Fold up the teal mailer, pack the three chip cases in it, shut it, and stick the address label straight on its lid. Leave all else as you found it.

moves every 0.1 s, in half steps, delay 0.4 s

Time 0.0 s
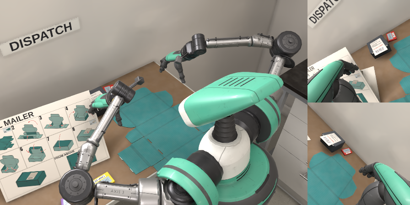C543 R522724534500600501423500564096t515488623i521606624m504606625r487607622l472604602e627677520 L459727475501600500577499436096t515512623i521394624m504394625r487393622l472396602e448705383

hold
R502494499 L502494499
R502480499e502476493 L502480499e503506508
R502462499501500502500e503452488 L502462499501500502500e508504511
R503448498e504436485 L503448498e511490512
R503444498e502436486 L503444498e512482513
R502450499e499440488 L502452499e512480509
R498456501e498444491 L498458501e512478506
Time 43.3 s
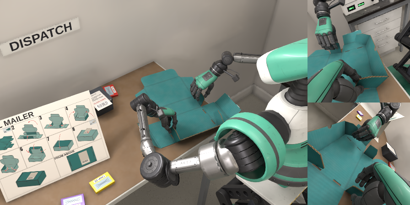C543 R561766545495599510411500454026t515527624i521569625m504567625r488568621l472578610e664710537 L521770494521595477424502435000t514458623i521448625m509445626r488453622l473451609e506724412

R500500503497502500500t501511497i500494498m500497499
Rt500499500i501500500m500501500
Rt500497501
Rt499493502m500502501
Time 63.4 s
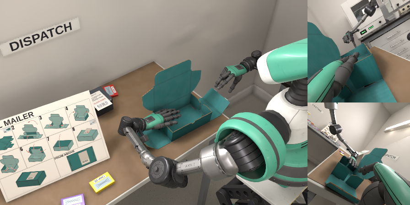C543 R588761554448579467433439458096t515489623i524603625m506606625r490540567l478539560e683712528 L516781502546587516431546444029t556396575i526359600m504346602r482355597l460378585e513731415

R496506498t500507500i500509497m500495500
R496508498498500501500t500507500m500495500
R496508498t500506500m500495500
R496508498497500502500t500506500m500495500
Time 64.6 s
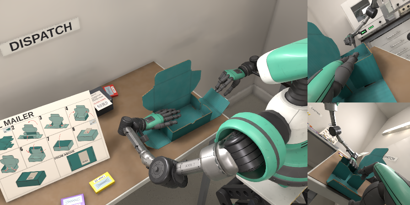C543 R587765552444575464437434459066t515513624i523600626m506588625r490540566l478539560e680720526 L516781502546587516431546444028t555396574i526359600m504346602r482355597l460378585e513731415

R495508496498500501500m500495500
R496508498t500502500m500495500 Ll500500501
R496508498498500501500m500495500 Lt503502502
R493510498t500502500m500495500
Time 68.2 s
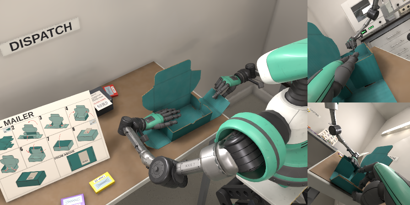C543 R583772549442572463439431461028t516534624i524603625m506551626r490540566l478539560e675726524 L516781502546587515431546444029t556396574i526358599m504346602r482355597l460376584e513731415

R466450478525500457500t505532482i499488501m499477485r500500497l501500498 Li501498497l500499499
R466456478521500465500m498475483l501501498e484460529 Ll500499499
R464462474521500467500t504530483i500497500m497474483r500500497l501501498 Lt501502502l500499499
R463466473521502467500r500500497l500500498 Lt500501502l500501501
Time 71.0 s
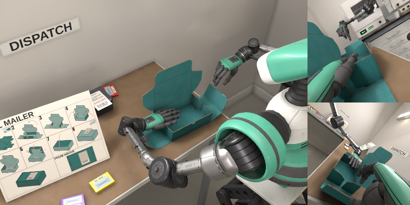C543 R583748550460588476424453454049t515518623i523590625m506575625r490540564l478540557e685706530 L516781502546587516431546444028t552395574i527359600m504346602r482355597l460377584e513731414

R495534494i500496500
Ri501496500 Lt500500501
Ri501496500
hold
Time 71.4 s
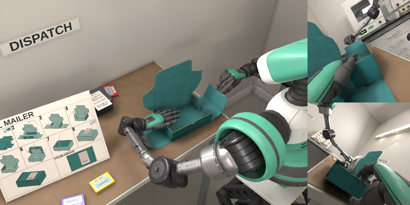C543 R587766553434565462444424467046t515519624i523586625m506574625r490540566l478539559e680724523 L516781502546587515431546444028t551395574i527359600m504346602r482355597l460378586e513731414

Lt501501501
R490506490500500500500t500502500i500496500m500499500
R466524468500502500500i500495500e489528478 Ll500500501
R442534448t500501500i500499500e483538473 Lt504502501
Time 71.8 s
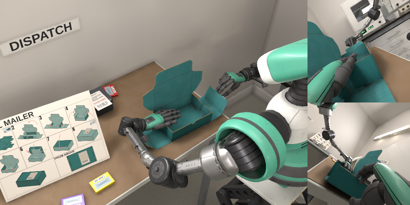C543 R587767552434564462445423467044t515519625i524582625m506574625r490540566l479539559e677727521 L516781502546587516431546444027t550394574i527359600m504346602r482355597l460379586e513731414

R431518444t500506499i500497500m500498500r500500499l500500499
R433502450t500506499m500497499r500500498l500500498 Ll499499499
R447480465t500506499i500494500r500500497
R460472472502500496500t501508499i500495500m500498500l500500498 Lt503502502
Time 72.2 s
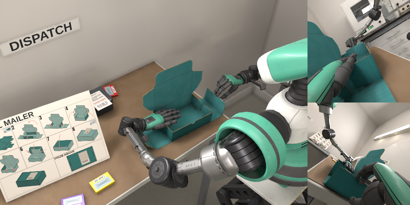C543 R582770548433564462445423468042t515521625i524583625m506572625r490540566l479539559e676730520 L516781502546587516431546444026t549394574i527359600m504346602r482355597l460378586e513731414

R464472474507500485500t501508499i500495500m500498500r500500498l500501498
R463474477513500473500t500494501m500503501r500500502l500500502 Ll500499499
R461478477520500466500t499489501l500499502
R461484477523500461500t499487501l500499503
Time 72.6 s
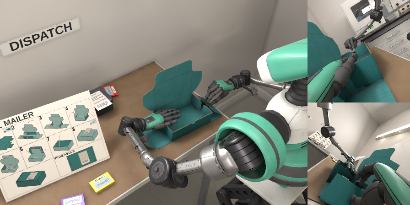C543 R571769540434565462444424468033t515525624i524577625m506569624r490540564l479539557e673734517 L516781502546587516431546444027t550394574i527358600m504346602r482355597l460377585e513731414

R461494474524500458500t499492501r500500501e481454546 Lt501501501l500500499
R461502474524500455500
R465510479527500453500
R471516484527502453500t501501500 Ll501501501
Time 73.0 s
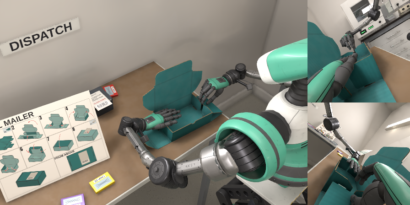C543 R564764535446578469432437461033t515524624i524573625m506571625r490540565l479539558e674729521 L516781502546587516431546444027t551395575i527358600m504346602r482355597l460376584e513731414

R480520490526502454500t501503500
R488518494522500462500t501504500 Ll500500501
R494510499513500478500t501505500 Ll500500501
Ll500501502
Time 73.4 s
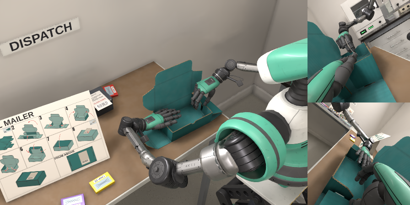C543 R557765530479597487416475452042t514515625i524573625m506572625r490540566l478539559e667720531 L516781502546587516431546444027t550395575i527358599m504346602r482355597l460376583e513731414

Rt501504499 Ll500503503
Rt501504499 Lt502501500l500503503
Rt500504499m500499500
R500500500498498501500t500505500i500496500m500495500 Lt503501500
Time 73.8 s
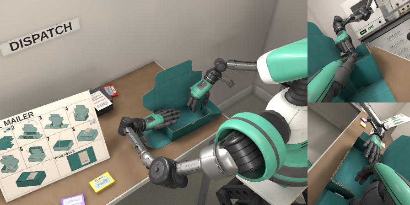C543 R555768530501600500413501451039t515518625i524573625m506572625r490540566l478539559e657718534 L516781502546587516431546444027t550395575i527358599m504346602r482355597l460375583e513731414

R504500502498494501500
R508502504500492500500t500504500i500496500m500495500 Lt503501501
R508500504500490500500t500504500i500496500m500496500 Li500498497l499500500
R505500504500492500500t500502500i500498500m500499500
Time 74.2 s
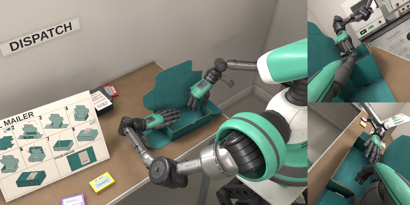C543 R555768530500600500413500450036t515521624i524573625m506572625r490540566l478539559e657718535 L516781502546587516431546444027t549394574i527358599m504346602r482355597l460378586e513731414

R504500505500494500500t501511497i499495499m500495498r500500499l500500499 Lt503502502l500499499
R508508507500496500500t500502500i500498500m500499500r500500501l501500500 Lt504503502l500499499
R512518509t500508498i500496499m500496499r500500499l501500499 Lt504503502
R512526509t499495502i501502501m500502501r499500500l501500500 Lt504503502
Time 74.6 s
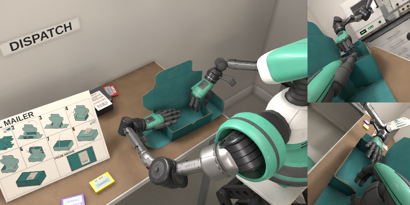C543 R557768530500600500416500445025t515526624i524567625m506566625r490540566l478539559e657718535 L516781502546587516431546444027t551394574i527358600m504346602r482355597l460378586e513731414

R508526507t500501500i500499500m500499500 Lt503502501
R504522505t499496501i500501501m500502501r500500501l500500501 Lt502501501
R502520503
R502518503 Lt501501501
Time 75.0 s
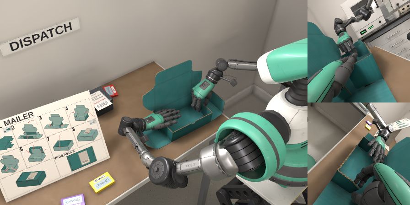C543 R559770531500600500418500443017t516531623i523564625m506563625r490540566l479539559e658718534 L516781502546587516431547444027t551395574i527359600m504346602r482355597l460377585e513731414

Lt502502501
R499512506 Lt505503501
Rr499500504
Lt506502501
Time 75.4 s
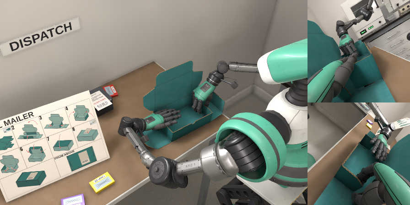C543 R560774532499600500418500443020t515530624i524565626m506564625r491540563l479539559e659719533 L516781501546587516431546444027t551394574i527359600m504346602r482355597l460377585e513731415

R498514504r499500505 Lt504502501
R498520504
R498524504r500500506 Lt502501502
R499522506r500502508 Lt502501502l500501501
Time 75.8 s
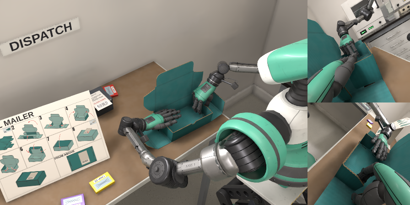C543 R560774532499600501418500443021t515529624i524565626m506564625r490540562l479539560e660719533 L516781501547587515431546444027t550395574i527359600m504346602r482355597l460377585e513731415

Lt501501502
Rr499502510
Lt502502501
Ri498489498m498487497r499501508
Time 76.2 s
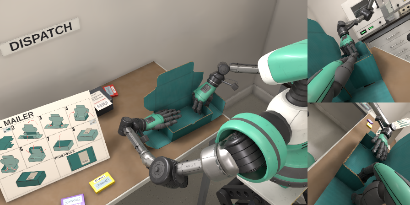C543 R560775532498600502418499443021t515529624i524565626m506564625r490539561l479539559e660719533 L516781501547587515431546444027t551394574i527359600m504346602r482355597l460377585e513731415

Rr499501508 Lt504503502l500499500
Ri498489498m499488497 Lt505502502
Ri499493498
Ri499495499m500498499 Ll500499499
Lt503503501l500500499
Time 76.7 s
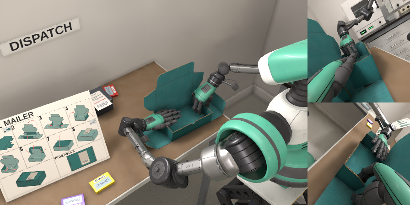C543 R560775532498600502418499443021t515529624i524565626m506564625r490540562l479539560e660719533 L516781501547587515431546444026t548394574i527359600m504346602r482355597l460378586e513731415

Lt502502501l501500500
Lt504503501l500500499
Lt508504502l500501500
Ll500501501
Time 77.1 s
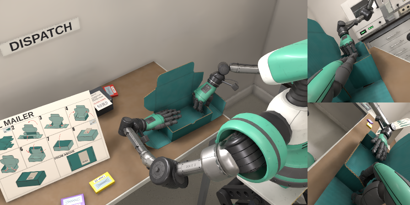C543 R560775532498600502418499443007t515529624i521551623m505551622r490540562l479539560e660719533 L516781501547587515431546444027t550394575i527359600m504346602r482355597l460377585e513731415

hold
Lt505502502l500501502
Lt504502501l500500501
R498514507i503516502m502515503r500500503 Lt502502501l499500500
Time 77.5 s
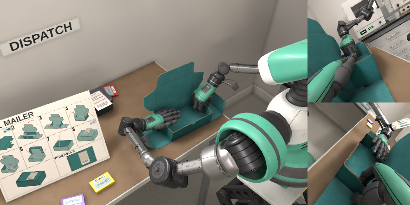C543 R560775532498600502418499443006t515529624i521549623m504550622r490540562l479539560e660719533 L516781501547587515432546444027t549394574i527359600m504346602r482355597l461377584e513731415

R499500506t500494500i503521502m502520503r500500504 Lt502502501
R498484507t500491500i503521502m502522503 Ll500503503
R495466506i501513501r500500504 Ll499499498
R494444502r500501503
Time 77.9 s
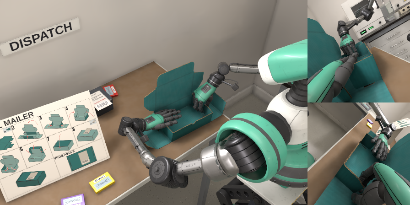C543 R560775532498600502418499443006t515529624i521549623m504550622r490540562l479539560e660719533 L516781501547587515432546444027t552395575i527359600m504346602r482355597l461378586e513731415

R497422500r500501501e499470516 Lt502501501l499496494
R513412511495502504500 Lt501501501
R541414529489504515500r500500499 Lt500500501l500497495
R568432545481504529500 Lt500500501l500497495
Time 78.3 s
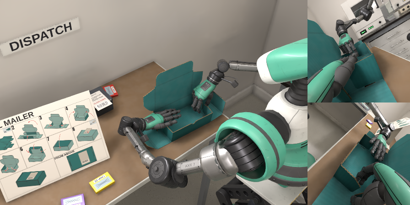C543 R560771533499600501418500443035t514522624i524572625m506573625r490540566l479539560e660718534 L516781502546587515431546444028t552395574i527359600m504346602r482355597l461381590e513731414

R586458556472506540500 Lt500500501l500498495
R589488561467508549500 Lt501501501l499498495
R585518562466508555500 Lt501501501l499498495
R573550556466506555500 Ll499497495
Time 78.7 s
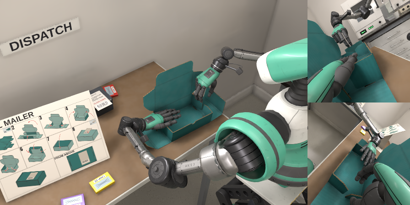C543 R562756534497600498417497444039t514520624i524574625m507574625r490540567l479539560e665712536 L516781502546587516431546444027t551395574i527359600m504346602r482355597l460379587e513731415

R560580548469506552500 Lt502501501l500499499
R538602532474504546500e462600458
R509614508482502533500e433606460 Lt503502501l500502502
R488598491489500518500 Lt504502501l500501502
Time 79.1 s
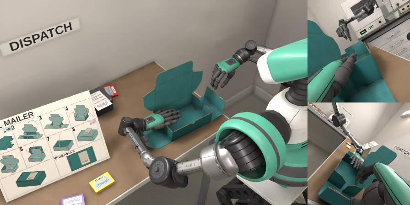C543 R579749545467592480421461452039t514520624i524574625m507575625r490540566l479539560e685709529 L516781501546587516431546444026t549394574i527359600m504346602r482355597l460377583e513731414

R487554489495500506500 Ll500501502
Lt505503501l500501502
Lt505503501
Ll500501502
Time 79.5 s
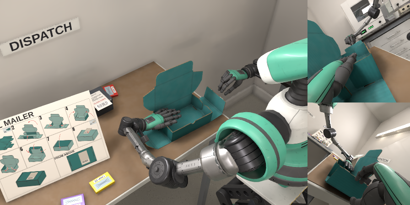C543 R589764553437569464440428466039t514520624i524574625m507575625r490540566l479539560e679726521 L516781502546587516431546444026t549394574i527359600m504346602r482355597l460375581e513731414

Lt504502502
Lt504502502l501501502
R490502493
R475504483 Lt500501501l501501502
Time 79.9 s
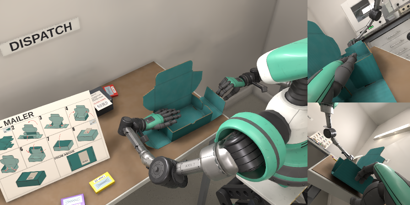C543 R587774551433564462444423469039t514520624i524574625m507575625r490540566l479539560e675731519 L516781502546587516431546444027t550395574i527359600m504346602r482355597l460376583e513731415

R464496474 Lt499500501
R463484473 Ll500501501
R463478473
R461480474
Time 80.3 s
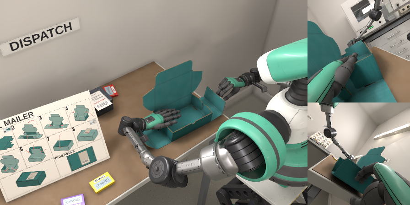C543 R587774551434564462444423468039t514520624i524574625m507575625r490540566l479539560e675731519 L516781502546587515431546444028t552395574i527359600m504346602r482355597l460377584e513731415

R462482476
R467484479 Lt502501501
R477488485i500502500e500498503
Ll499500501
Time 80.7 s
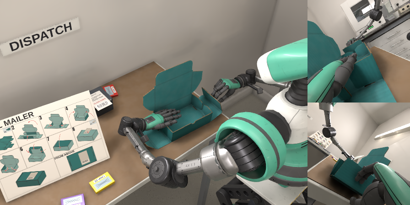C543 R579772545433564462444424468039t514520624i523573625m507575625r490540566l479539560e675732518 L516781502546587516431546444027t549394574i527358600m504346602r482355597l461378586e513731415

Rt501500500 Lt501501501
hold
Rt501501500 Lt501501501l500502502
R494500499498500501500i500499500m500499500 Ll501503503
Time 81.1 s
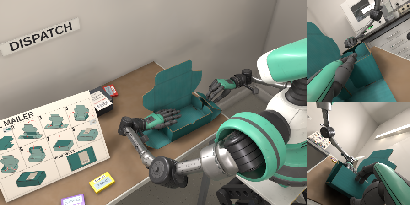C543 R573768541434564462444424468040t514519624i524574625m507575625r490540566l479539560e674732518 L516781502546587516431546444027t550394574i527358600m504346602r482355597l461378585e513731414

R486498495494500512500 Lt503502501
R477496489493500515500 Ll500499499
R469490481502500493500t500502500m499500500 Lt504502501l500498498
R461482477515500469500 Lt503501501l500498498
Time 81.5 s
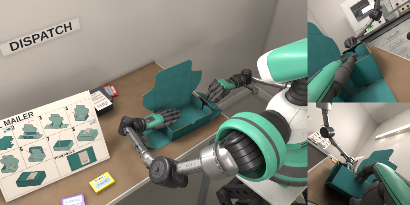C543 R572768541433564462444423468041t515519624i524575625m507574625r490540566l479539560e675732518 L516781502546587516431546445027t550394574i527358599m504346602r482355597l460377586e513731414

R458478474526498454500t500503500 Ll500499498
R457482472529498449500 Ll500499498
R457490472528500450500 Ll500499498
R460500472527502453500t501504500e471454548 Lt502502501
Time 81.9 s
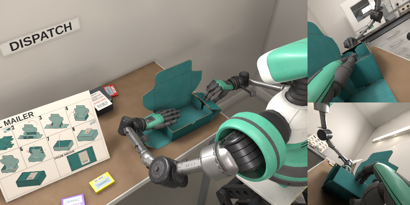C543 R569767539430559460449419471040t515518624i523574625m507573625r490540566l479539560e672734517 L516781502546587516431546444027t550395574i527358599m504346602r482355597l460378587e513731415

R465508476527500453500t501504500m501500500
R473516483526500451500t501504500 Lt504503501
R480520490526502454500
R485520493523502461500 Lt504502501l500501501
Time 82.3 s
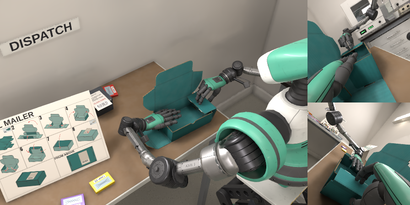C543 R561764534454585473427447458041t514518624i523574625m506574625r490540566l479539560e672724526 L516781502546587516431546444027t552395574i527358599m504346602r482355597l460377584e513731414

R492512496513500478500
R496506498504500492500m500499500
Rt501505499 Lt502501501l500501501
Rt501506499 Lt501501501
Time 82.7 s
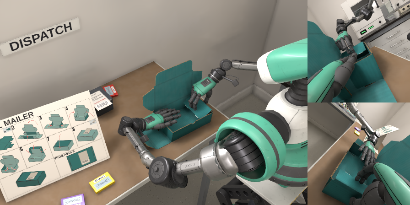C543 R556767531490599494414488451040t515519625i523574625m507575625r490540566l479539560e661718534 L516781502546587515431546444028t551395574i527358599m504346602r482355597l460376583e513731414

Lt500501501l499501501
Lt500500501l499501501
Rt500504499i500499500
R501500502500496500500t500501500i500496500 Ll500500501
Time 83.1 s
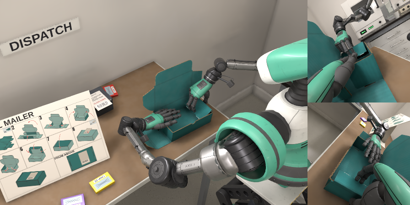C543 R555768530500600500413500451041t515518625i523574625m507575625r490540566l479539560e657717535 L516781502546587515431546444028t551395574i527358599m504346602r482355597l460377584e513731415

R504498505498492501500 Lt502501501
R506498505498492501500i500496500 Lt501501501l501501502
R505500504499492498500t501515497i500496499m499494498r500500499l500500499 Ll501500500
R505502504499492498500t501520496i499493499m499492498r500500497l500500498 Lt502502501i500498497
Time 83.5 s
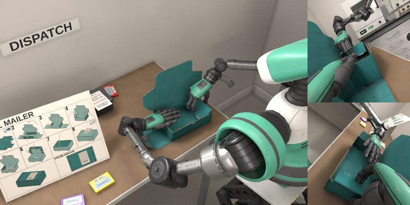C543 R555768530500600500413500451041t515518625i523574625m507574625r490540566l479539560e657717535 L516781502546587515431546444027t550394574i527358599m504346602r482355597l459378585e513731414

R506502505500494500500t501513498i499494499m500494499l500500497 Lt504503502
R509510506500496500500t500510498i499492498m500495499r500500497
R509520506t500509498i500492498m500495499r500501498l500501498
R510526507t500509498i500491498m500494499r500501498 Lt503501501
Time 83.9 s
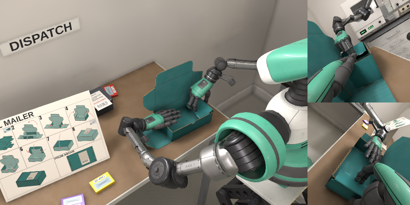C543 R556768531500600500416500446038t515520624i524572625m506573625r490540566l479539560e657717535 L516781502546587516431546444027t549394574i527358599m504346602r482355597l460378586e513731414

R509528508t500508498i499491498m500494499l500501499
R512532509t500509498i499491498m500494499r500500499 Lt502501501
R512538509t501513497i499493499l501500499 Lt503501501l499500501
R513538511t501514496i499493499m500495499r500499500 Lt503502501
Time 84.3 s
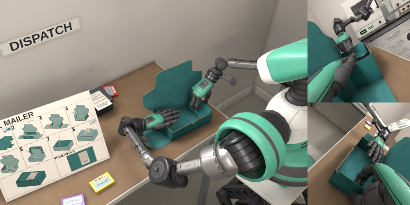C543 R558770532500600500418500443020t516531622i523566624m506566623r490540563l479539557e658717535 L516781502546587516431546444027t549395574i526359600m504346602r482355597l460377585e513731414

Rt501516495i499493499m500494499r500499500l500500499
Rt501518494i499491498m500493498l500501499
Rt501519494r500499499l500501498 Lt503501500l501502502
Rt501518494
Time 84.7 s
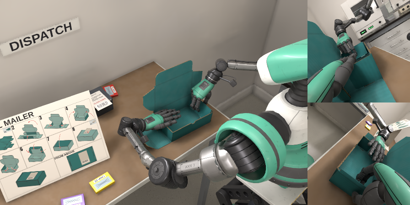C543 R558771532499600500418499442016t516532623i523563624m506562623r490543559l478540555e658717535 L516781501546587516431547444027t549394574i526359600m504346602r482355597l460377585e513731415

Ri497492500m497491501
Ll500499499
Ll499498498
Lt504502501
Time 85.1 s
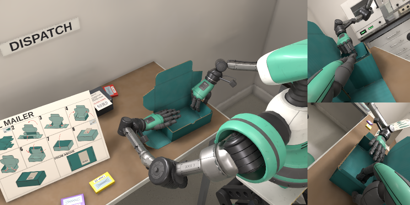C543 R558771532499600501419500442014t516533622i523562624m506561623r490544558l478541554e658717535 L516781501546587516431547444027t547394574i526359600m504346602r482355597l460377585e513731415

hold
Ri499492499 Ll500502501
Lt505502501l501502502
Ll500501500
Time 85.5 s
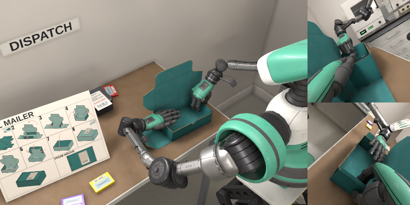C543 R558772532499600501419500442011t516534622i521560626m503559626r490544557l478541553e658717535 L516781501546587516431547444026t547394574i526359600m504346602r482355597l460377585e513731415

R512532509 Ll500499499
hold
Ll500499499
hold
